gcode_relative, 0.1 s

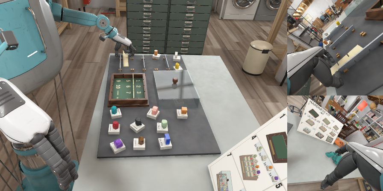R 484 -190 295, 0 0 -100, 100 0 0, 96, tips 15 -12 123, 21 106 124, 4 106 125. L 89 587 9, 3 2 -100, -80 -60 -3, 22, tips 17 -21 106, 17 -73 107, 6 -43 74. Base. Camera 721 -289 584, -40 68 -62, 85 52 2

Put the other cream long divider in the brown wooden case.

T2 G91 G1 X0.2 Y0.5 Z-1.9 A0.0 B0.0 C0.0 S22.1
